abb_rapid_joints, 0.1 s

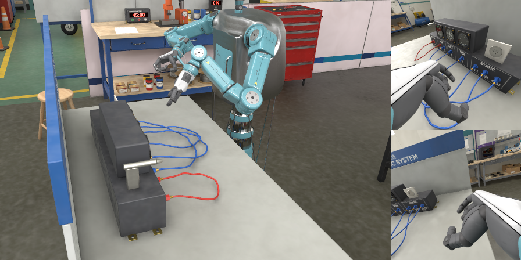R joints 64 49 -82 142 8 -66 136, 420 -39 171, 23 79 -57, 96 -28 0, 25, tips 16 19 106, 16 74 107, 7 44 74. L joints 35 37 -22 128 15 -111 109, 504 285 157, 46 -31 -83, -37 -92 14, 41, tips 15 -8 117, 15 -86 118, 6 -44 74. Torso joints 328. Base. Camera 910 1631 710, -33 -84 -44, -93 36 2
T_ROB_R: MoveAbsJ [64.4,48.9,-81.9,142.1,7.7,-66.4,136.4], vmax, fine, tool0;
T_ROB_R: g_MoveTo 24.6;
T_ROB_R: Set_thumb [16.4,19.4,106.0];
T_ROB_R: Set_index [16.4,74.1,107.5];
T_ROB_R: Set_middle [6.5,43.9,73.9];
T_ROB_L: MoveAbsJ [34.9,36.5,-21.5,127.9,14.6,-111.4,108.8], vmax, fine, tool0;
T_ROB_L: g_MoveTo 41.5;
T_ROB_L: Set_thumb [14.9,-8.2,117.1];
T_ROB_L: Set_index [14.9,-85.7,118.3];
T_ROB_L: Set_middle [6.4,-43.6,74.3];
Set_torso [327.7];
Set_base [0.0,0.0,0.0];

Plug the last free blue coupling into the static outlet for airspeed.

Stop;
